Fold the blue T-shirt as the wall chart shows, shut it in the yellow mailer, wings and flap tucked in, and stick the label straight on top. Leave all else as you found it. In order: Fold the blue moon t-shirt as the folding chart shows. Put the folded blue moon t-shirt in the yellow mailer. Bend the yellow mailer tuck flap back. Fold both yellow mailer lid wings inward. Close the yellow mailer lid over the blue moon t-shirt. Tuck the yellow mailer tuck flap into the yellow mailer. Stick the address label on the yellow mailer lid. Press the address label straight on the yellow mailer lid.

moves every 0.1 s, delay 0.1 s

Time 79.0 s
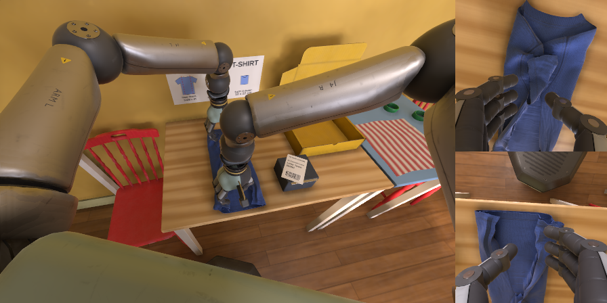C552 R509628309500600500407500464036t500472645i523526647m500526646r477526646e577523304 L494628374500600500594500535036t500528645i523474647m500474647r477474647e439532329 E511552

R508489497500492500500 L493491484500492501500e490489497
R509489497500492500500 L494491484500492500500e491486496
R510490496500492500500 L493491483500492500500e489490496
R511491496500491500500 L494492482500491500500e489496497
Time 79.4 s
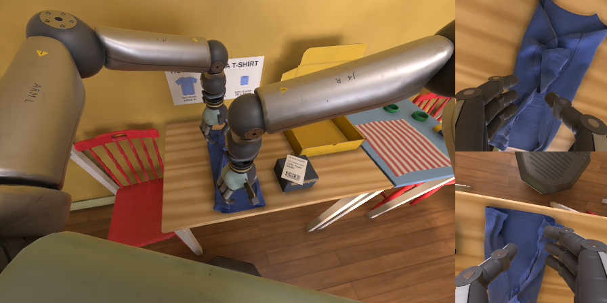C552 R513624308500600500411500454036t500472645i523526647m500526646r477526646e580520302 L491625368500600500589500546036t500528645i523474647m500474647r477474647e433528327 E511552

R512491496500490500500 L494491483500490500500e490492496
R513492495500490500500 L494492482499490500500e491488495
R514492495500490500500 L494493481499490500500e490491495
R516492495500489500500 L493494480500489500500
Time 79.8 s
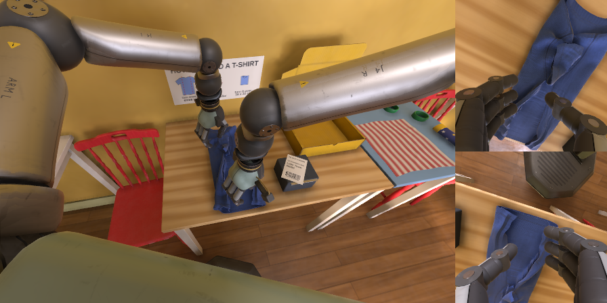C552 R517621307499600500418499442036t500472645i523526647m500526646r477526646e585518300 L489622362500600500582500557036t500528645i523474647m500474647r477474647e429524326 E511552

R516492495500489500500 L494493481500489500500
R516493495500488500500 L494493480500488500500
R517494494500488500500 L494494479500488500500e492493495
R518494494500488500500 L494495479500487501500e494488494
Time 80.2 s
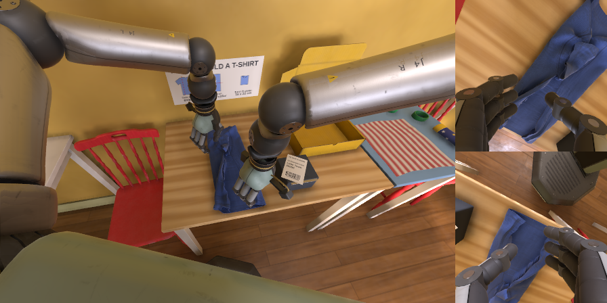C552 R524617305499600500430499429036t500472645i523526647m500526646r477526646e592515297 L486619353500600500571500571036t500528645i523474647m500474647r477474647e423523323 E511552

R519495493500487499500 L495495479500487500500e494493495
R521495493501486499500 L495496477499486500500
R521496493501486500500 L495496477499486500500
R521496493500485500500e520496487 L495497477500486500500
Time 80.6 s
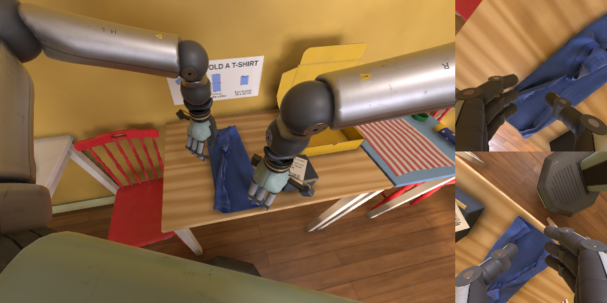C552 R532615303500600500445500416036t500472645i523526647m500526646r477526646e599512293 L483617344500600500555500584036t500528645i523474647m500474647r477474647e419520321 E511552

R522497493500485500500e518495486 L496497477500485500500
R521497494500486500500 L496497477500485500500e497495496
R520498494500487500500 L496498478500487501500e498489495
R517499494500488500500 L497499481500489500500e499492496
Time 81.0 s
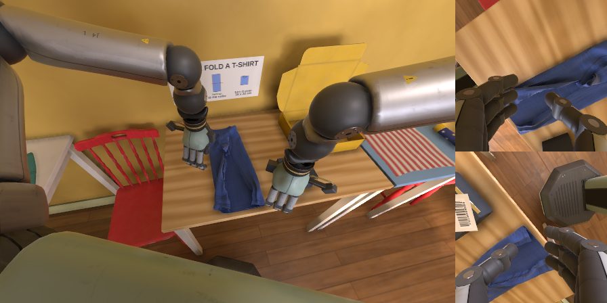C552 R543614301500600500467500405036t500472645i523526647m500526646r477526646e610511285 L481616333500600501533500595036t500528645i523474647m500474647r477474647e415517318 E511552

R514499495500490500500 L498499485500491500500
R510499497500493499500 L498499489499493500500
R507499497500496499500 L498500492499495500500
hold
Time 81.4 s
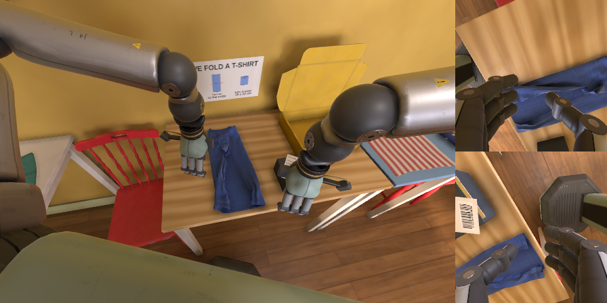C552 R548614299500600500480500402036t500472645i523526647m500526646r477526646e613511283 L481616328500600500521500598036t500528645i523474647m500474647r477474647e413517318 E511552

hold
R500500499
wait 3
L501499499
hold
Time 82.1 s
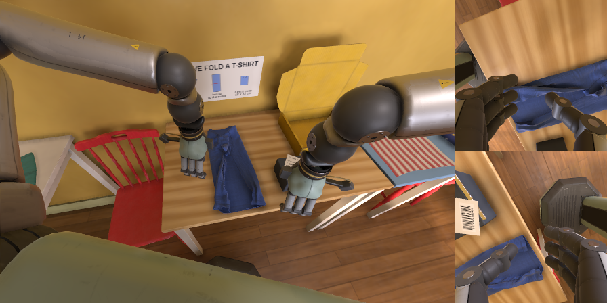C552 R549614299500600500481500402036t500472645i523526647m500526646r477526646e614511282 L481617327500600500519500598036t500528645i523474647m500474647r477474647e413517318 E511552

L501499499
hold
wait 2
B501498504
B505491516
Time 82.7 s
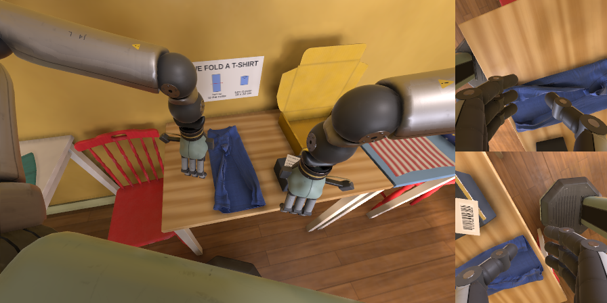C552 R549614299500600500481500402036t500472645i523526647m500526646r477526646e614511282 L481617327500600500519500598036t500528645i523474647m500474647r477474647e413517318 E511552

B510481532
B515473548
B519467559
B522463564
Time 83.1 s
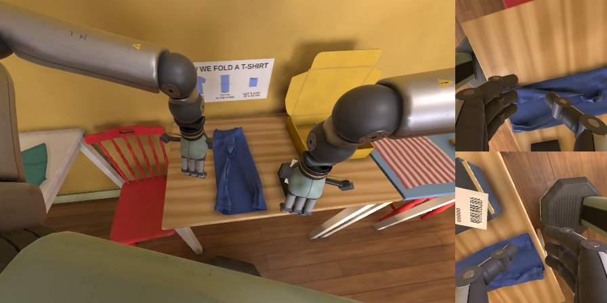C552 R549614299500600500481500402036t500472645i523526647m500526646r477526646e615511282 L481617328500600500519500598036t500528645i523474647m500474647r477474647e415517318 E511552

B522462566
R499499499 B521465563
B518470555
B514477542
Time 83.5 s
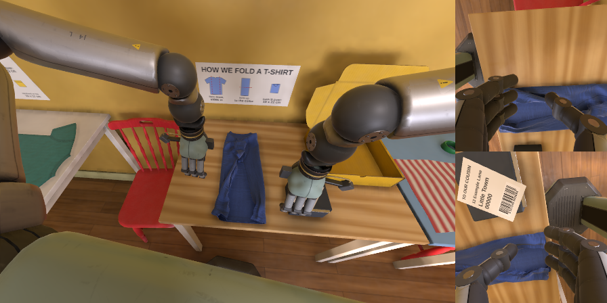C552 R549614299500600499481499402036t500472645i523526647m500526646r477526646e614511285 L481617327500600500519500598036t500528645i523474647m500474647r477474647e413517317 E511552

B508486526
hold
hold
hold
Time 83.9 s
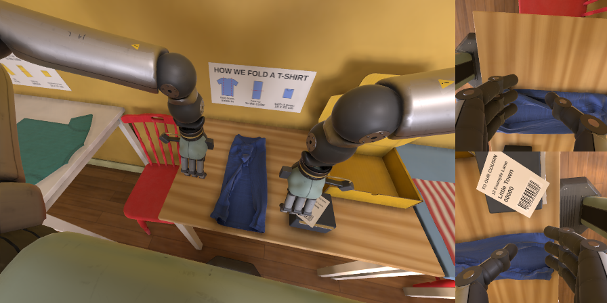C552 R548614299500600499481499402036t500472645i523526647m500526646r477526646e613511281 L480617327500600500519501598036t500528645i523474647m500474647r477474647e412517317 E511552

hold
hold
hold
hold
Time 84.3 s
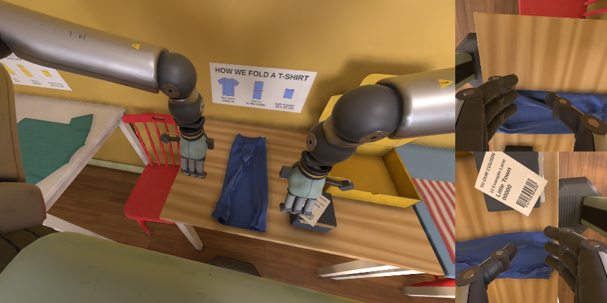C552 R549614299500600500481500402036t500472645i523526647m500526646r477526646e614511282 L481616327500600500519500598036t500528645i523474647m500474647r477474647e414517318 E511552

hold
hold
E490500
E468502
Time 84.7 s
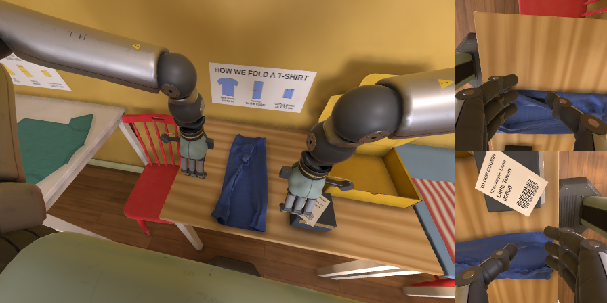C552 R549614299500600500481500402036t500472645i523526647m500526646r477526646e614511282 L481616327500600500519500598036t500528645i523474647m500474647r477474647e413517318 E511552

E444503
E433504
E445503
hold
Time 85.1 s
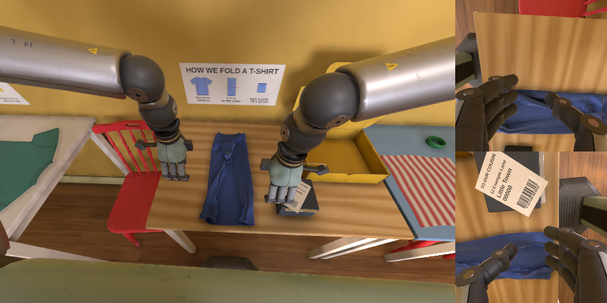C553 R532614307500600500503500400036t500472645i523526647m500526646r477526646e600511305 L460616320500600500497500600036t500528645i523474647m500474647r477474647e396517295 E499552

hold
hold
hold
hold
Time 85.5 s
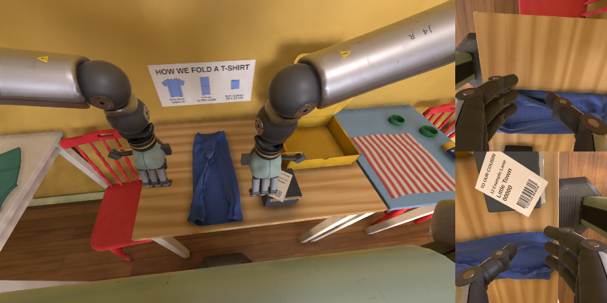C553 R526614309500600500511500401036t500472645i523526647m500526646r477526646e594511312 L453616316500600500489500599036t500528645i523474647m500474647r477474647e392517287 E494553

hold
R500500499t500499500i500501500m500501500r500501500 L501500499
R498501498t500497500i500503500m500503500r500503500 L502502496t500502500i500497500m500497500r500497500
R496503497 L505505493
R493505495 L508508490
R491507494500499500500 L510511487500499500500
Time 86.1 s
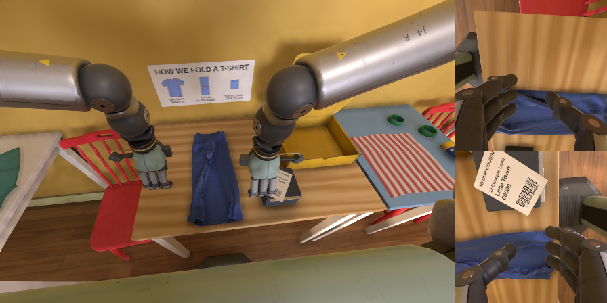C553 R525615309500600500511500401041t500470645i523528647m500528646r477529646e591511314 L454618314500600500489500599040t500529645i523471647m500472647r477472647e393518289 E494553

R488510493 L513515483t500501500
R486512492 L516518480
R485514492500499500500 L518520479
R486516492 L518521479500499500500
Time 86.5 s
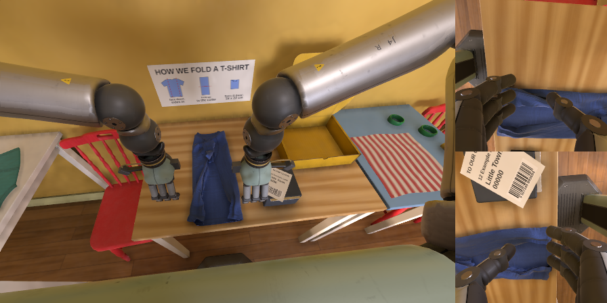C553 R520619306501600500512499401042t500469645i523529647m500529646r477529646e585513317 L460624308500600500488500599041t500530645i523471647m500471647r477471647e396521293 E494553

R487518492500499501500 L518521480
R490518494 L518520483e520513517
R493519495 L517519486e520512515
R496520496501500500500 L516518489501499499500e518513513
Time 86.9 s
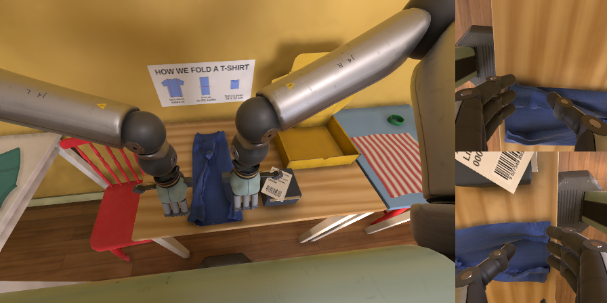C553 R515627303500600499513499401042t500469645i523529647m500529646r477529646e577519321 L468634300500600499487501599041t500530645i523471647m500471647r477471647e404527300 E494553

R497522497 L514517494
R497523498 L513515497500500500500
R498523498 L513514499
R498521498e492514504 L513512499
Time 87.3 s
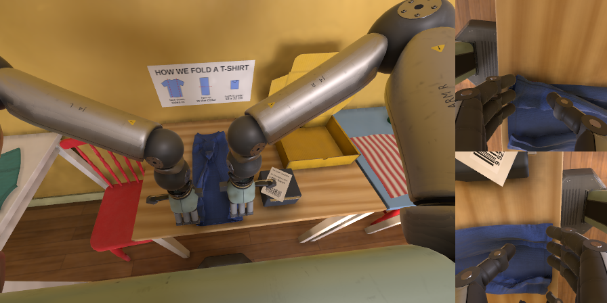C553 R513637302500600500513500401042t500469645i523529647m500529646r477529646e572526324 L474642297500600500487500599041t500530645i523471647m500471647r477471647e412533306 E494553

R499520498 L511511499
R499517499 L507510499
R500513499 L504509499
R500510499 L502508499
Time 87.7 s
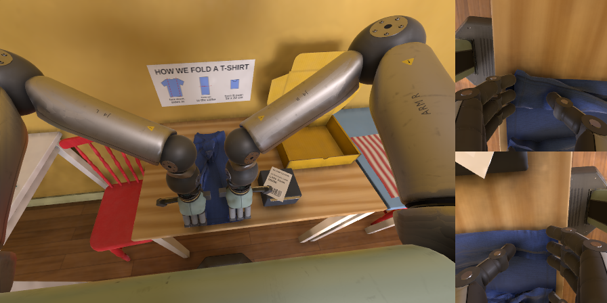C553 R512646302500600500513500401042t500469645i523529647m500529646r477529646e568533326 L479647297500600500487500599041t500530645i523471647m500471647r477471647e418538309 E494553

R500508499 L501506499
R500506499 L501504499
R500504499 L501503499
Rm500501501
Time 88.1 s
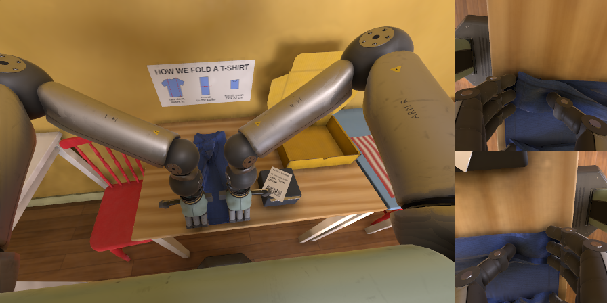C553 R512649302500600500514500401041t500470645i523529647m500528646r477529646e568535326 L479649297500600500487500599041t500530645i523471647m500471647r477471647e418539309 E494553

R500503499 L500502500r500499500
hold
Rt500500501
Rm500502501
Lt500501500
Rr500501501
hold
Rm500502502 Lt500501501
hold
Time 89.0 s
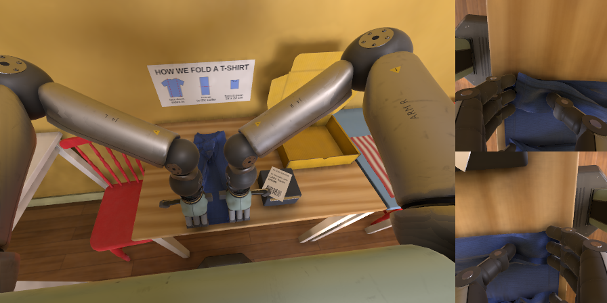C553 R512649302500600500514500401041t500470645i523529647m500528647r477529647e568536327 L479650298500600500487500599041t500530645i523471647m500471647r477471646e418539310 E494553

Lt500502501r500499501
Rt500499500m500503501
hold
hold
hold
hold
hold
Rm500504501
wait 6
Lt500503501
Lr500499501
hold
Lt500502500
Rm500505502
hold
hold
hold
hold
hold
Rt500498500
hold
Rt500501500i500498500m500500501r500498500 Lt500499500i500503499m500502499r500501500
Rt500504500i500495500m500495500r500495500 Lt500495500i500506500m500506500r500505500
Rm500495500r500495500
Rt500504500i500495500m500495500r500495500 Lt500495500i500505500r500505500
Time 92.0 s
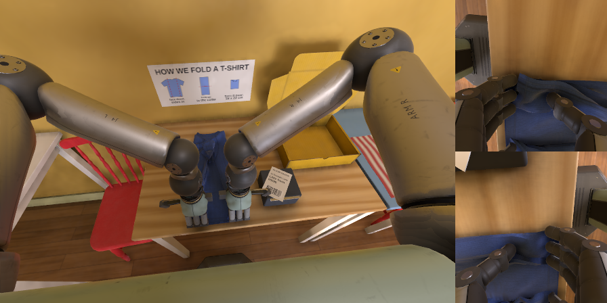C553 R512649302500600500514500401039t500470645i523526647m500527647r477527647e568535327 L479650298500600500487500599038t500529645i523474647m500474647r477473647e418539310 E494553

Rt500504500i500495500m500495500r500495500 Lt500495500i500506500m500505500r500505500
Rt500504500i500495500m500495500r500495500 Lt500495500i500506500m500506500r500505500
Rt500504500i500495500m500495500r500495500 Lt500495500i500506500r500505500
R501503499t500504500i500495500r500495500 Lt500495500i500506500m500506500r500504500
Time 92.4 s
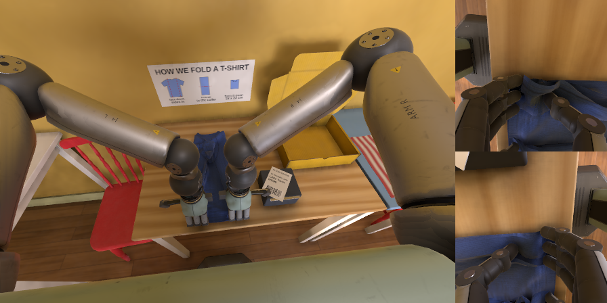C553 R512649302500600500514500401032t500473645i523521647m500523646r477522647e568536327 L479650298500600500487500599028t500525645i523480647m500479647r477478646e418539310 E494553

Rt500504500i500495500m500496500r500495500 Lt500495500i500506499m500506499r500504500
Rt500504500i500495500m500496500r500495500 Lt500495500i500506499m500506499r500504500
Rt500504500i500495500r500495500 Lt500495500i500506500m500506500r500504501
Rt500504500i500495500m500496501r500495500 Lt500495500r500504501
